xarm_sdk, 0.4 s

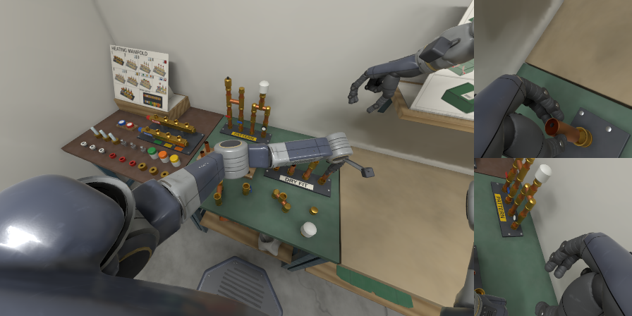R 631 -160 1185, 0 0 -100, 68 73 0, 39, tips 15 20 124, 24 74 125, 6 74 125, -10 40 66, -21 39 60. L 592 -190 904, 0 0 -100, -86 50 0, 14, tips 15 -32 124, 24 -61 125, 6 -62 125, -10 -43 56, -22 -41 50. Base. Head 22 51. Camera 106 27 1445, 59 24 -78, 37 -93 0
right.set_servo_cartesian([630.8, -160.2, 1184.9, -179.8, 0.0, 137.2])
right.set_gripper_position(343)
right.move_thumb(14.6, 20.1, 123.8)
right.move_index(23.8, 73.9, 125.2)
right.move_middle(6.4, 73.7, 124.9)
right.move_ring(-9.7, 39.9, 66.1)
right.move_little(-21.4, 39.2, 59.8)
left.set_servo_cartesian([592.0, -190.0, 904.2, -180.0, 0.3, -120.2])
left.set_gripper_position(126)
left.move_thumb(14.9, -32.3, 123.9)
left.move_index(24.0, -61.3, 124.6)
left.move_middle(6.3, -61.8, 125.0)
left.move_ring(-10.0, -43.1, 55.8)
left.move_little(-22.0, -41.5, 50.5)
base.move(0.0, 0.0, 0.0)
head.move(21.8, 50.7)

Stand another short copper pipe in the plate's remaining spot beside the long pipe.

right.set_servo_cartesian([630.9, -160.4, 1184.9, -179.8, 0.0, 137.2])
right.set_gripper_position(339)
right.move_thumb(14.7, 20.0, 123.8)
right.move_index(23.8, 73.3, 125.2)
right.move_middle(6.5, 73.8, 124.8)
right.move_little(-21.1, 39.3, 59.2)
left.set_servo_cartesian([592.1, -190.9, 898.0, -180.0, 0.3, -120.2])
left.set_gripper_position(0)
left.move_thumb(15.9, -44.8, 119.9)
left.move_index(22.9, -56.2, 122.9)
left.move_middle(6.0, -54.7, 122.0)
left.move_ring(-10.1, -42.5, 56.0)
left.move_little(-21.7, -41.5, 50.4)
base.move(0.0, 0.1, 0.0)
